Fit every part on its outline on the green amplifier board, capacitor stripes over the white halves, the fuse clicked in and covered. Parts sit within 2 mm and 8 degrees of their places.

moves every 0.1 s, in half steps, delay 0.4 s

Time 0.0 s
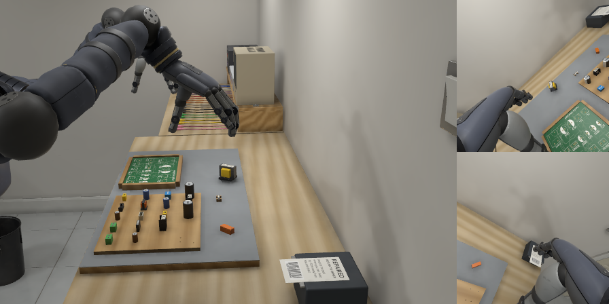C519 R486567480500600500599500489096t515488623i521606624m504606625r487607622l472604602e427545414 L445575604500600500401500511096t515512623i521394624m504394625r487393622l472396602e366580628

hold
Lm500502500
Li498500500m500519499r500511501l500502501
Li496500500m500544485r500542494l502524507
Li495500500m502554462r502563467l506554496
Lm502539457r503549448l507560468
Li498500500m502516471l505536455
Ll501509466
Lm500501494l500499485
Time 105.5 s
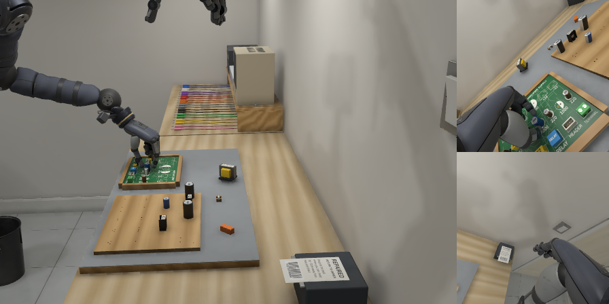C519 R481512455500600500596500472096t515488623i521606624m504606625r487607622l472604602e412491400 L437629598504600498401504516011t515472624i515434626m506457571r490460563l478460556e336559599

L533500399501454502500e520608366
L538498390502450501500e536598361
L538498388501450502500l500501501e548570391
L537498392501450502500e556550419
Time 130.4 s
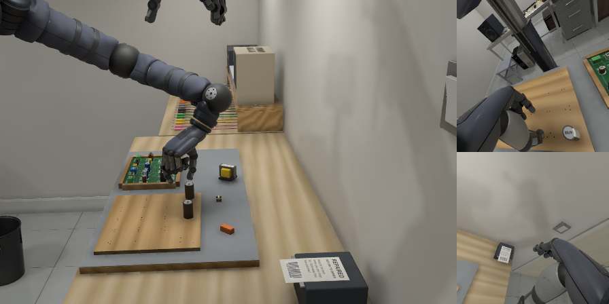C519 R481512455500600500596500472096t515488623i521606624m504606625r487607622l472604602e412491400 L469618532500600501589499546021t515478624i515428625m507457574r490460566l479461560e431553580

hold
hold
hold
L501510498
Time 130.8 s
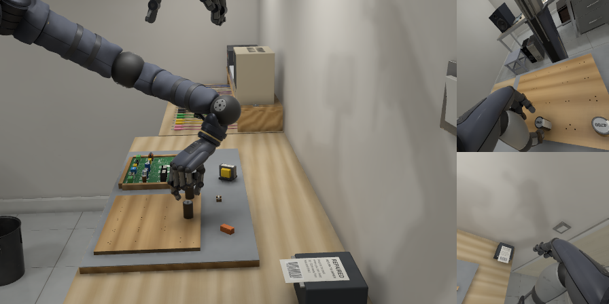C519 R481512455500600500596500472096t515488623i521606624m504606625r487607622l472604602e412491400 L473621523500600500585500553021t515478624i515428625m507457574r490460566l479461560e433555574

L500520500501498498500
L498530499
L500536500t500497500i500504500
L500530500t500496500
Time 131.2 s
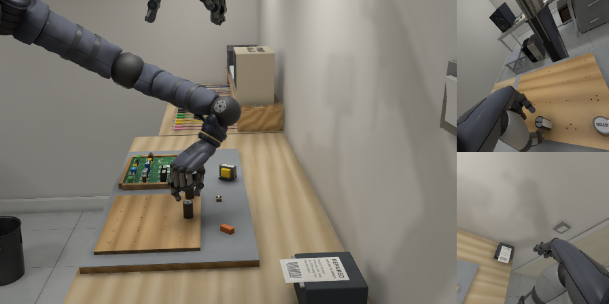C519 R481512455500600500596500472096t515488623i521606624m504606625r487607622l472604602e412491400 L473622523500600500585500553021t515478624i515428625m507457574r490460566l479461560e433555573

L500518500t500496500i500504500
L498508499t500497500i500504500
Lt500497500i500504500
Lt500497500i500505500
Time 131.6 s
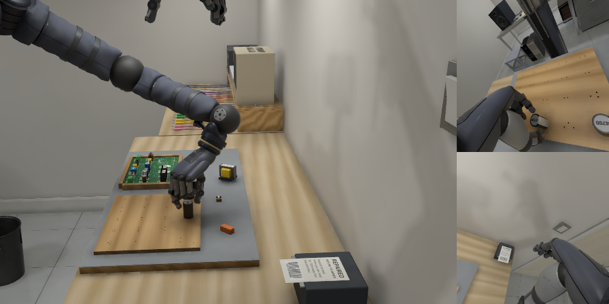C519 R481512455500600500596500472096t515488623i521606624m504606625r487607622l472604602e412491400 L473629523500600500584500554018t515477624i515430625m507457574r490460566l479461560e432558571

L500496500t500497500i500505500
L500486500t500499500i500502499
L501470504500496500500t501495499i501506498m500500499r500500498l500499498
L497444516500480500500t501493498i501506498m500500497r500500497l501500497
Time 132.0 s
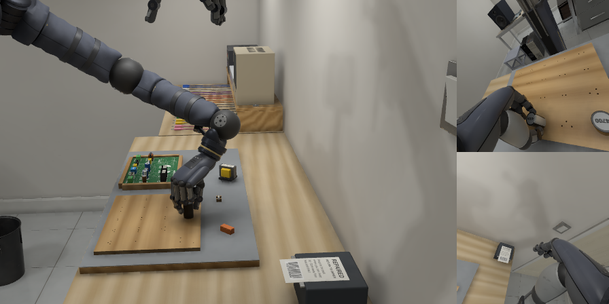C519 R481512455500600500596500472096t515488623i521606624m504606625r487607622l472604602e412491400 L473630523501600500584500554012t515473624i515435625m507457574r490460566l479461560e432558571

L491424531500464500500t501492498i501506498r500500497l501500497e478470577
L486436546499448502500m500500497r500500497l501500497e461468593
L484462554499436502500m500500497r500500497
L481486557499432502500t500494499m500500497r500500497l500500498
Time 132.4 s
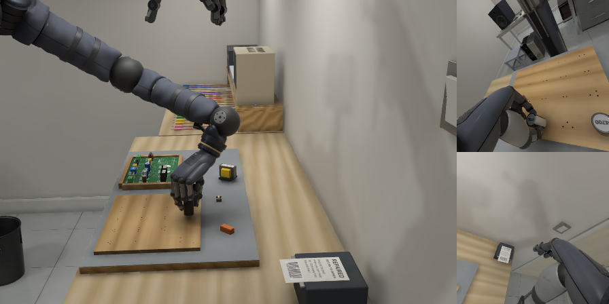C519 R481512455500600500596500472096t515488623i521606624m504606625r487607622l472604602e412491400 L473626523501600500583500556011t515473624i516436625m507457573r490460565l479461559e431556576

L483496555500432500500i500507499m500500497r500500497l500500498
L483500555500430500500
L482500557500430500500m500500497r500499498l500499498
L482500557498432499500
